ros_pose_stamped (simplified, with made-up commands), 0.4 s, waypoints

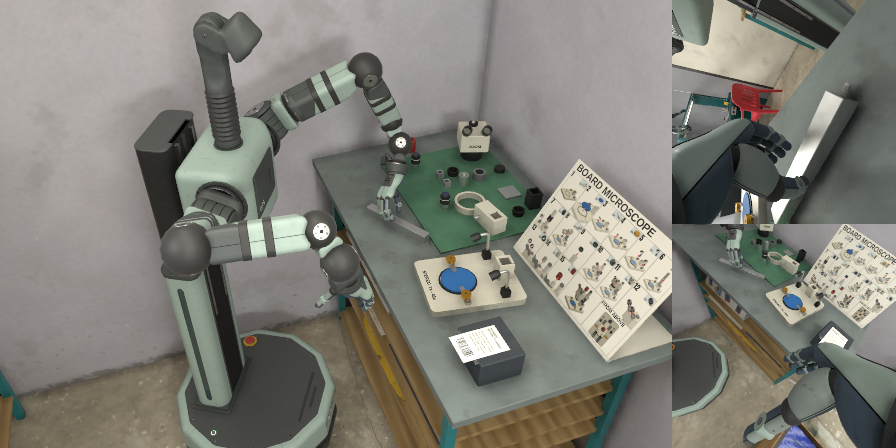R 378 -306 254, -48 5 -88, 71 60 -35, 81, tips 13 -10 103, 18 89 104, 3 90 105, -11 90 102. L 412 258 40, 32 -19 -93, 51 86 0, 37, tips 13 -15 105, 17 -64 105, 4 -64 105, -10 -65 103. Base. Camera 589 -1182 1209, -18 75 -64, 98 21 -4
right_pose: {position: {x: 0.3784, y: -0.3065, z: 0.2536}, orientation: {x: -0.437, y: -0.865, z: 0.088, w: 0.232}}
right_gripper: {position: 0.0806}
right_thumb: {thumb_x: 0.0125, thumb_y: -0.0103, thumb_z: 0.1033}
right_index: {index_x: 0.0177, index_y: 0.0890, index_z: 0.1043}
right_middle: {middle_x: 0.0033, middle_y: 0.0895, middle_z: 0.1053}
right_ring: {ring_x: -0.0105, ring_y: 0.0899, ring_z: 0.1022}
left_pose: {position: {x: 0.4122, y: 0.2580, z: 0.0402}, orientation: {x: 0.262, y: 0.946, z: -0.049, w: 0.185}}
left_gripper: {position: 0.0368}
left_thumb: {thumb_x: 0.0126, thumb_y: -0.0147, thumb_z: 0.1046}
left_index: {index_x: 0.0172, index_y: -0.0643, index_z: 0.1053}
left_middle: {middle_x: 0.0035, middle_y: -0.0640, middle_z: 0.1052}
left_ring: {ring_x: -0.0104, ring_y: -0.0649, ring_z: 0.1025}
base: {forward: 0.0000, left: 0.0000, turn_left: 0.000}

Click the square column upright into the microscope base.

right_pose: {position: {x: 0.3784, y: -0.3063, z: 0.2536}, orientation: {x: -0.437, y: -0.865, z: 0.088, w: 0.233}}
right_thumb: {thumb_x: 0.0125, thumb_y: -0.0102, thumb_z: 0.1033}
right_index: {index_x: 0.0178, index_y: 0.0890, index_z: 0.1043}
right_ring: {ring_x: -0.0106, ring_y: 0.0899, ring_z: 0.1022}
left_pose: {position: {x: 0.4126, y: 0.2578, z: 0.0145}, orientation: {x: 0.266, y: 0.944, z: -0.042, w: 0.190}}
left_gripper: {position: 0.0367}
left_thumb: {thumb_x: 0.0126, thumb_y: -0.0146, thumb_z: 0.1046}
left_index: {index_x: 0.0173, index_y: -0.0649, index_z: 0.1053}
left_middle: {middle_x: 0.0035, middle_y: -0.0639, middle_z: 0.1052}
left_ring: {ring_x: -0.0105, ring_y: -0.0647, ring_z: 0.1025}
base: {forward: -0.0001, left: 0.0001, turn_left: 0.000}
